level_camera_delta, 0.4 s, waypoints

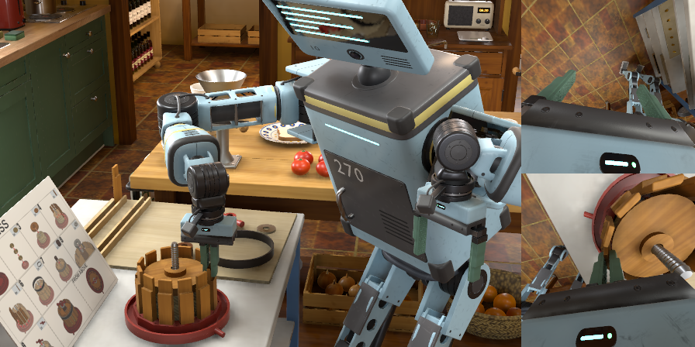R -111 819 1523, 0 100 0, -98 0 18, 7. L 313 634 1209, 0 100 0, -59 0 81, 110. Base. Camera 944, 0 37 93, 100 0 0

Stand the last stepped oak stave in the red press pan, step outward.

R500501500500500500513 L500500500 B500500500
